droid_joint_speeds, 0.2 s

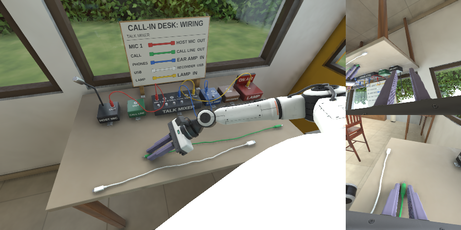R joints 46 66 -80 110 114 -25 116, 421 -125 17, 26 77 -58, 95 -32 0, 20. L joints -47 63 52 121 108 -55 -41, 418 358 194, 61 -55 -57, 67 74 0, 32. Torso joints 342. Base. Head -33 46. Camera 137 -44 532, 58 -38 -72, -54 -84 0

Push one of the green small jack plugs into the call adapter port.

[0.00, 0.00, 0.00, 0.00, 0.00, 0.00, 0.00, 1.00, 0.00, 0.00, 0.00, 0.00, 0.00, 0.00, 0.00, 0.75, 0.000, 0.000, 0.000, 0.00, 0.00, 0.00]
